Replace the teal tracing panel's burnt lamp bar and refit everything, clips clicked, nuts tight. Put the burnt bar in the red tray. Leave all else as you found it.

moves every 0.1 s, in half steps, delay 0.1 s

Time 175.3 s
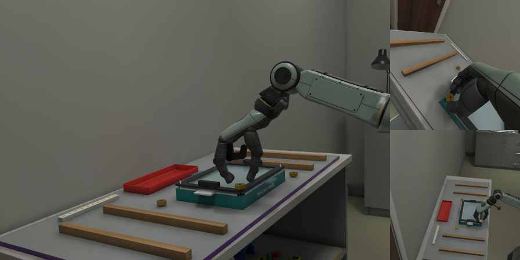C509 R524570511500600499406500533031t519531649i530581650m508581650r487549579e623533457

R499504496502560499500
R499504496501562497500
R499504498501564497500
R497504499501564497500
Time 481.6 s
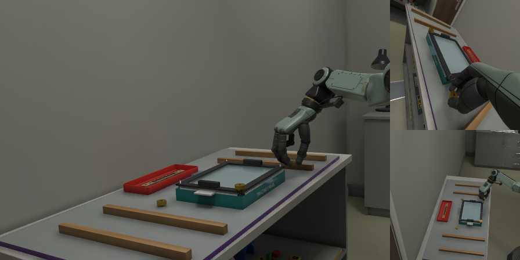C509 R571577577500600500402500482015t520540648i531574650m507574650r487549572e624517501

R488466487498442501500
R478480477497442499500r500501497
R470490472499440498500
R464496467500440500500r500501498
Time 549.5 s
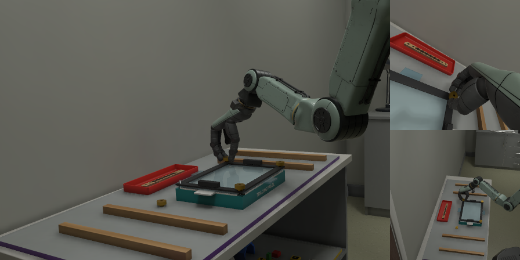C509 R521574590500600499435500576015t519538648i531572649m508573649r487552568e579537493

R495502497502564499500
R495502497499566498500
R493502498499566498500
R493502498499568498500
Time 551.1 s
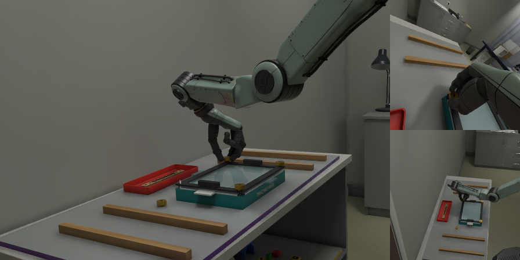C509 R521574590500600500596500528015t519539648i531573649m508573649r487552568e547514511

hold
R496502499t501509498i499495499m500496498
R496502499498498501500t500501500i500499500m500499500
R496502499500494500500t500499500i500501500m500501500
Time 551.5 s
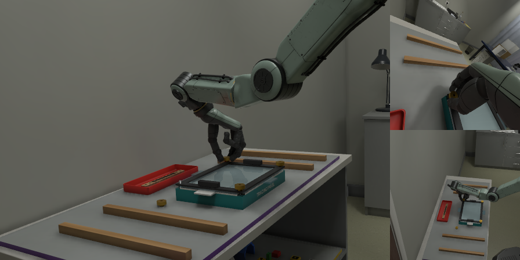C509 R521574590500600500596500527016t520538648i531573649m508573649r487552568e547514511

R496502499500490500500
R495500497500480500500t500499500i500501500m500501500
R496498499500468500500m500501500
R497494499500452500500t500496500i500504500m500504500
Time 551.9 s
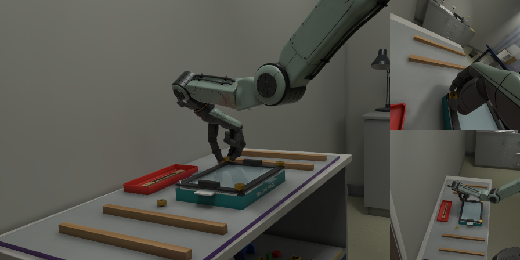C509 R521574590500600500592500539019t520537649i531575650m507575650r487552568e549516509

R497490499500438500500t500495500i500506500m500506500r500498505
R497490497500430500500t500495500m501506500r500497508
R499490496502426499500m501503500r500497508
R499492496503424501500r500499506
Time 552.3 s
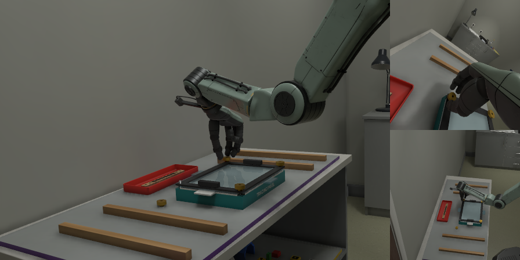C509 R520571590500600499564500577031t520532649i531581650m508582650r487549574e557527500

R499498496501424502500r500499504
R501502497500426500500r500500503
R499504498500430500500
R499504498501432502500
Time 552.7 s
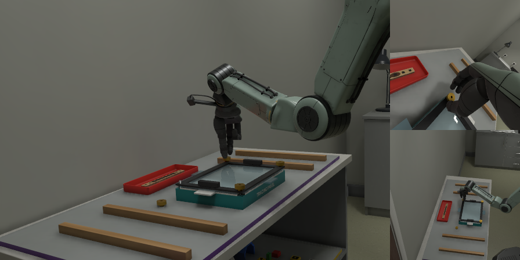C509 R521570590501600500512500599031t520531649i531581650m509582650r487548579e568535492

R499504498501432502500
R499504498501434502500
R499504498501434502500
R499506498498434501500
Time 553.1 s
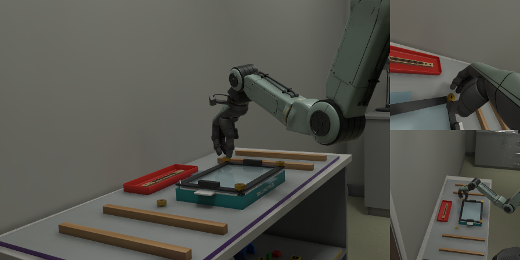C509 R521570590501600501461500592032t520531649i531581650m509582650r487549579e575538490

R500504500498434501500
R498502501498434501500
R497502499498432501500
R499504498498428501500
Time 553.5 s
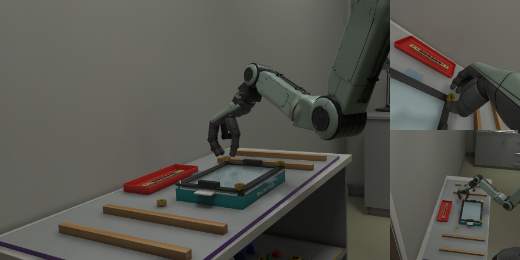C509 R521570590501600501421500561032t520531649i531581650m509582650r487549579e578536496

R500504500496426501500
R500502500496426501500
R500502500498424501500
R497504499498422501500
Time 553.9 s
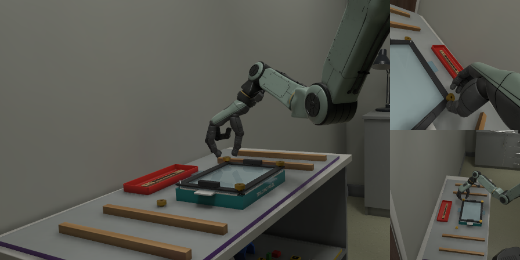C509 R521570590500600501400500509032t520531649i531581650m509582650r487549579e578529508

R497504499497428499500
R499508498497436499500
R499512498497442499500
R499510496497454499500
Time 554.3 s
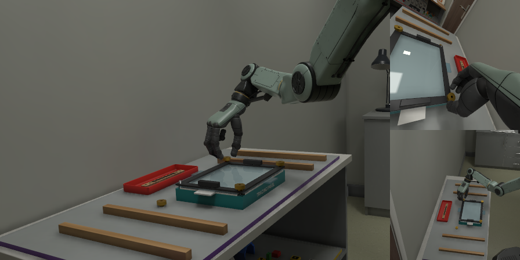C509 R521572590500600501410500457032t520531649i531581650m509582650r487549579e574517523

R497506497498466501500
R497506497500472500500
R499506498500472500500
R499506498499472498500
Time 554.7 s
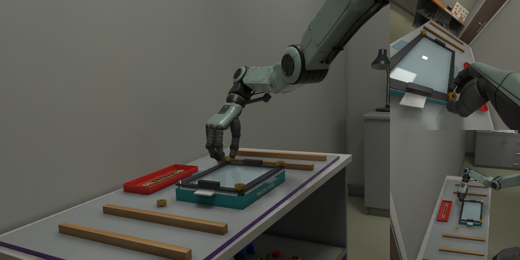C509 R521574590500600500424500435032t520531649i531581650m509582650r487549579e569506532

R499504496499478498500
R498502494500488500500
hold
hold
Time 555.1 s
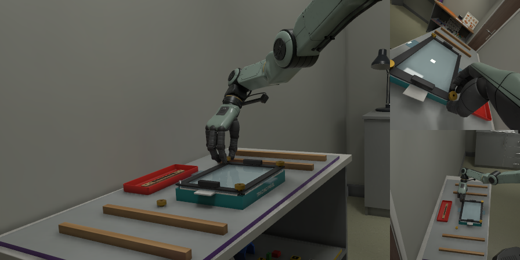C509 R521574590500600499434499425032t520531649i531581650m509582650r487549579e565495538

hold
hold
hold
R501500496
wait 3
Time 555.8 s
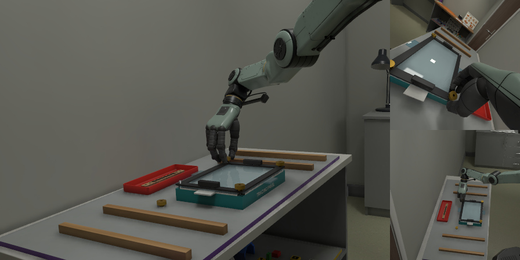C509 R521574590500600499434499425032t520531649i531581650m509582650r487549579e565495538

R499502496502502499500t500503500i499498500m500498500
R498502494502504499500t500505500i499496500m500495500
R500502494500504500500i500496500
R499500496500506500500t500504500i500496500m500495500
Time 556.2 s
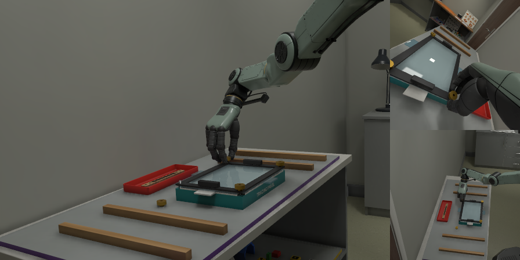C509 R521574590500600500432500426025t520534649i530579650m509579650r487549579e566497537

R499500496499510498500t500504500i500496500m500495500
R499504496499516498500t500501500i500496500
R499504496500528500500t500503499i500499500m500500499
R498502494500538500500t501510497i499497499m499497498r500500497
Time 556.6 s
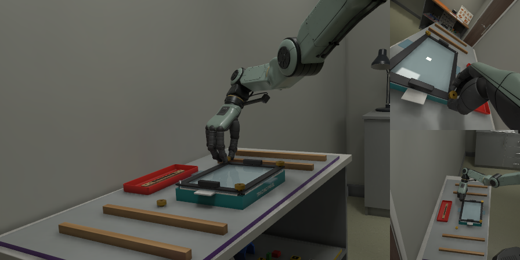C509 R521574591500600500425500434020t519536649i531575650m509574650r487549579e567501535

R500502494500542500500t502517495i499494498m499494497
R499502496501546502500t503517495i499494498r500500496
R496502495503556501500t503517495i499493498m500492497r500500497
R496502495502564499500r500500497
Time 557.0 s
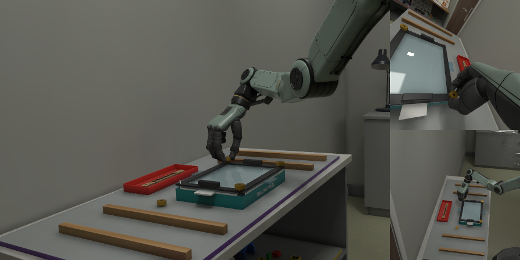C509 R522574591500600500407500463016t519539648i531574650m508574649r487549576e573514525

R496502495500570500500r500500497
R494502495500576500500r500501497
R494502495500576500500r500501497
R494502495502574499500
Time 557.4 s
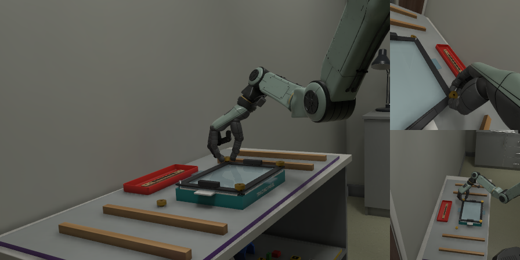C509 R522574590500600499401500517016t518539648i531573649m508574649r487549572e578528510

R494502495502574499500t505516495r500501497
R494502495502570499500
R493502498502568499500
R493502498502566499500r500501498
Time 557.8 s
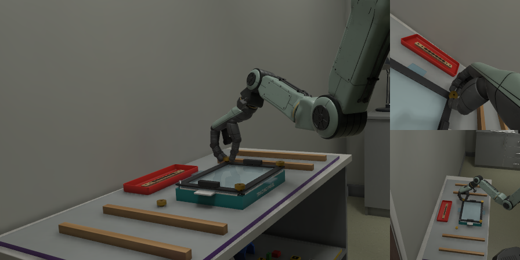C509 R522575590500600499424501566016t518539648i531573650m508574649r487551569e579536497

R493502498502566499500
R493502498502564499500
R493502498502564499500
R493502498499564498500
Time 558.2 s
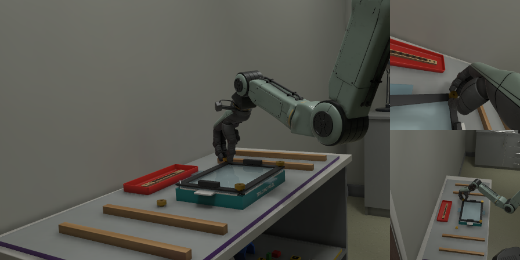C509 R521575590499600500465500594016t519539648i531573650m508573649r487551567e577538490

R493502498499564498500
R492502500501566497500
R492500500501568497500
R494500500501570497500
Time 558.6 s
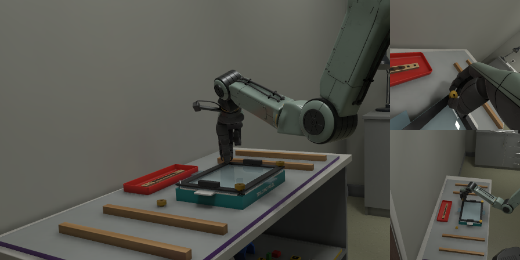C509 R521575590500600500514500599016t519539648i531573650m508574649r487551567e571537490

R494502500499574498500
R494502502499578498500
R494500502499580498500
R494500502499578498500
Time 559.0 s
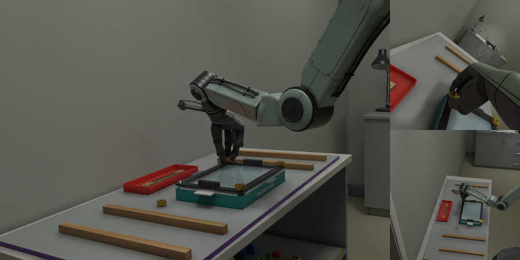C509 R521575590499600500566500575015t519539648i531573650m508573649r487551567e561530497

R494500502499572498500
R496500501499568498500
R496500501499550498500t505516496i498493498m500493498
hold
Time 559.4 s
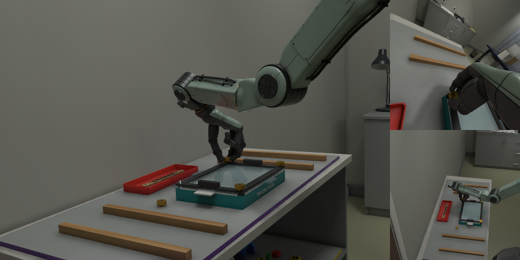C509 R521575590500600500595500532015t519539648i531573650m508574649r487551567e549517508

hold
R498500501500500500500
Rt504515495i499492497
Rt502507498i500496499m500497499
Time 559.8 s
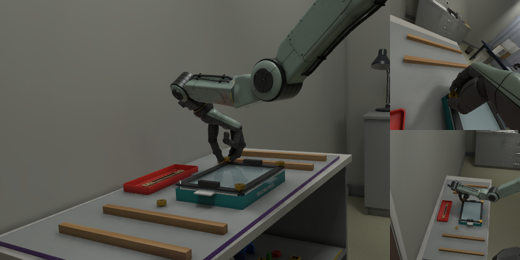C509 R521574590500600500596500527016t520539648i530574650m508574649r487551567e547514511

R496502501500498500500t499500500i500501500m500501500
R496500501500496500500t500499500
R496500501500494500500i499501500m500501500
R496500501500484500500t501500500i500501500m500501500
R497500499500472500500t501499500i500502500m500501500
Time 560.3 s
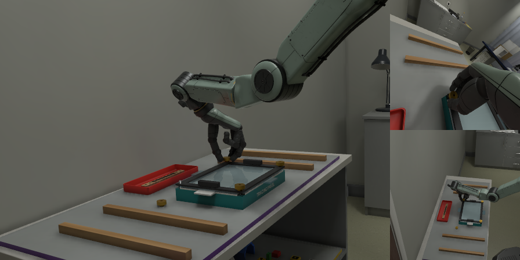C509 R521574590500600500596500529020t519537649i530575650m508576650r487551567e548514511

R497496497500458500500t500495500i500505500m500505500r500499501
R497492497500444500500t500493499i500505500m500506499r500498506
R499490496500434500500t500495500m500504500
R499490496502428499500t500498500m500501500r500499507
